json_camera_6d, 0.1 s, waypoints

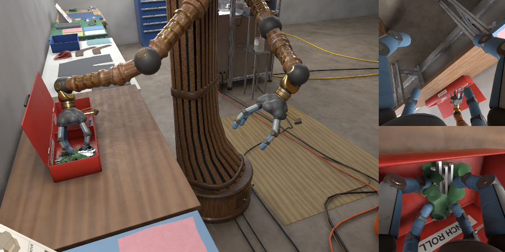R -501 99 1260, 20 98 3, -47 13 -88, 68, tips 0 -44 180, 44 0 179, 0 44 179, -44 0 179. L 252 30 1131, -54 79 29, 29 50 -82, 160, tips 0 89 179, 90 0 179, 0 -90 179, -90 0 179. Base. Camera 1599, -3 -86 -51
{"right": {"position": [-0.501, 0.099, 1.260], "rotation": [0.862, -0.162, -0.481, -0.465, 0.125, -0.876], "gripper": 0.068, "thumb": [0.000, -0.044, 0.180], "index": [0.044, 0.000, 0.179], "middle": [0.000, 0.044, 0.179], "ring": [-0.044, 0.000, 0.179]}, "left": {"position": [0.252, 0.030, 1.131], "rotation": [0.790, 0.360, 0.496, 0.286, 0.499, -0.818], "gripper": 0.160, "thumb": [0.000, 0.089, 0.179], "index": [0.090, 0.000, 0.179], "middle": [0.000, -0.090, 0.179], "ring": [-0.090, 0.000, 0.179]}, "base": [0.000, 0.000, 0.000]}

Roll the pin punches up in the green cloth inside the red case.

{"right": {"position": [-0.499, 0.101, 1.258], "rotation": [0.863, -0.155, -0.480, -0.463, 0.132, -0.876], "gripper": 0.068, "thumb": [0.000, -0.045, 0.179], "index": [0.044, 0.000, 0.179], "middle": [0.000, 0.044, 0.179], "ring": [-0.044, 0.000, 0.179]}, "left": {"position": [0.253, 0.030, 1.131], "rotation": [0.794, 0.354, 0.494, 0.283, 0.505, -0.816], "gripper": 0.159, "thumb": [0.000, 0.090, 0.179], "index": [0.090, 0.000, 0.178], "middle": [0.000, -0.089, 0.178], "ring": [-0.090, 0.000, 0.178]}, "base": [0.000, 0.000, 0.000]}
